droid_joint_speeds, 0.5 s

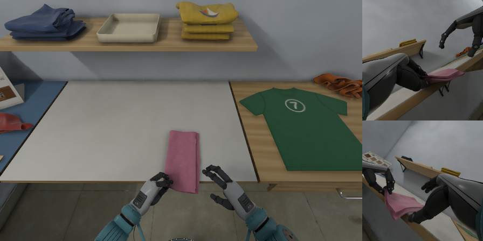R joints -29 17 -12 112 133 -24 -118, 320 -95 62, 55 57 -60, 58 26 78, 80, tips 15 -1 124, 21 94 126, 4 95 125. L joints -18 16 -26 97 -14 22 28, 343 43 21, 58 -57 -58, -58 21 -79, 0, tips 15 -35 125, 22 -49 125, 2 -50 126. Torso joints 354. Base. Head 0 50. Camera 130 0 606, 65 0 -76, 0 -100 0

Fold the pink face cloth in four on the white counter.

[-0.01, -0.26, 0.07, -0.26, 0.05, -0.25, -0.24, 0.17, 0.000, 0.000, 0.000, 0.000, 0.000, 0.000, 0.000, 0.000, 0.000, 0.00, 0.00, 0.00, 0.00, 0.00, 0.00, 0.00, 1.00, 0.000, 0.000, 0.000, 0.000, 0.000, 0.000, 0.000, 0.000, 0.000, 0.001, 0.000, 0.000, 0.000, 0.00, 0.00]
